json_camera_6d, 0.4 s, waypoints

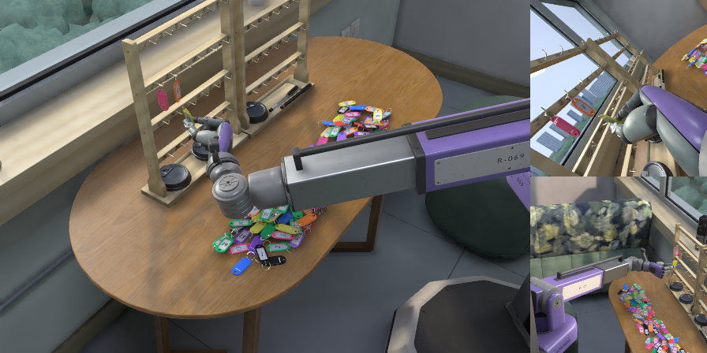R -158 -115 1101, -82 -39 42, 57 -56 60, 0, tips 15 43 122, 17 54 121, 7 34 72, -8 29 64, -17 31 56. Camera 837, 0 -74 -67
{"arm": {"position": [-0.158, -0.115, 1.101], "rotation": [-0.003, -0.733, -0.681, 0.575, -0.558, 0.598], "gripper": 0.000, "thumb": [0.015, 0.043, 0.122], "index": [0.017, 0.054, 0.121], "middle": [0.007, 0.034, 0.072], "ring": [-0.008, 0.029, 0.064], "little": [-0.017, 0.031, 0.056]}}

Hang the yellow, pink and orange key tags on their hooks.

{"arm": {"position": [-0.162, -0.109, 1.112], "rotation": [-0.003, -0.733, -0.681, 0.573, -0.559, 0.599], "gripper": 0.000, "thumb": [0.020, 0.077, 0.102], "index": [0.023, 0.025, 0.105], "middle": [0.007, 0.033, 0.070], "ring": [-0.008, 0.028, 0.063], "little": [-0.016, 0.031, 0.058]}}
